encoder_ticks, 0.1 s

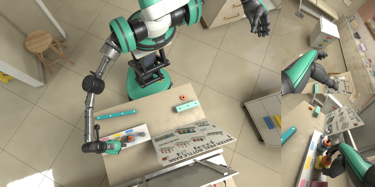R joints 56 58 -33 48 97 -88 -82, 517 -499 121, 1 1 -100, 47 88 1, 46, tips 15 17 124, 23 77 125, 6 78 125, -10 40 66, -22 39 59. L joints 52 117 3 133 -84 76 -26, 384 315 545, 86 -39 -34, -22 -87 44, 96, tips 15 12 123, 21 -106 124, 4 -106 125, -13 -107 122, -28 -104 102. Torso joints 295. Base. Camera 543 -348 1110, -24 12 -96, 45 89 0
2686,2704,1677,2595,3152,1048,1116,46,15,17,124,23,77,125,6,78,125,-10,40,66,-22,39,59,2641,3378,2077,3563,1093,2909,1749,96,15,12,123,21,-106,124,4,-106,125,-13,-107,122,-28,-104,102,295,0,0,2048

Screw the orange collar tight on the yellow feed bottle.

2753,2663,1653,2509,3119,977,1014,42,15,20,124,23,74,125,6,76,125,-10,40,65,-22,39,59,2644,3378,2077,3564,1095,2910,1749,96,15,12,123,21,-106,124,4,-106,125,-13,-107,122,-28,-104,102,295,0,0,2048
